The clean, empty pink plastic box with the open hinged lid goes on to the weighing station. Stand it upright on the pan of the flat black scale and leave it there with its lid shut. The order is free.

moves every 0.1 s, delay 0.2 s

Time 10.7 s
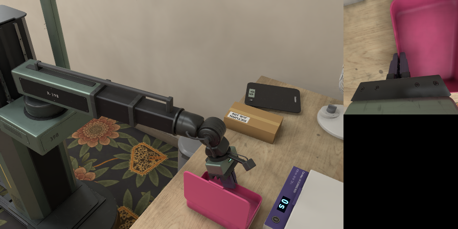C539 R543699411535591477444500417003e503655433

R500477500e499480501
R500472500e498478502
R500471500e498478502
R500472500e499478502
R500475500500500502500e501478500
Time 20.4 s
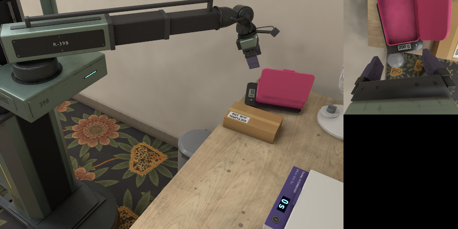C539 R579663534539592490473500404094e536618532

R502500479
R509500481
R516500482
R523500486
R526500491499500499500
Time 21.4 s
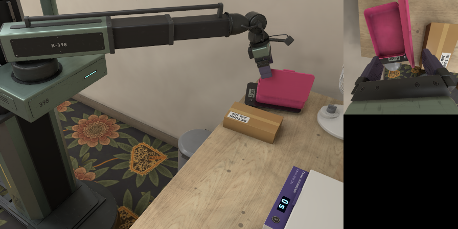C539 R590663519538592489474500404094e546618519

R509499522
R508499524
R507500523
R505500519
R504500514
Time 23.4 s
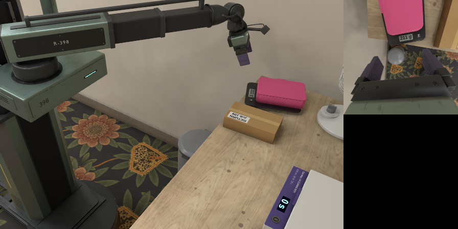C539 R571663542537592490474500404094e529618538

R491500502
R498500501
R500500500
hold
R500500500
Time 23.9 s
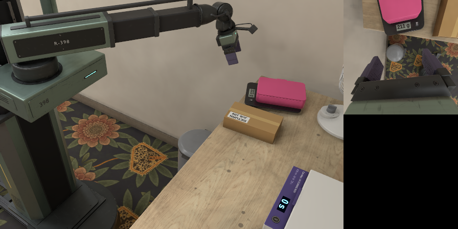C539 R562664544536593490473500404094e521618540

hold
hold
hold
hold
hold
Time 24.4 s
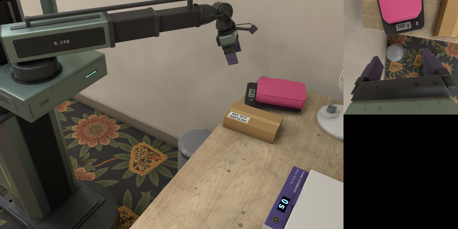C539 R562664544536593490473500404094e521618540

hold
hold
hold
hold
hold
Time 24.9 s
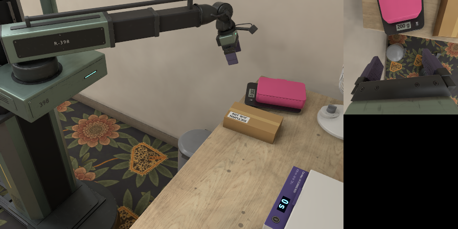C539 R562664544536593490473500404094e521618540

done
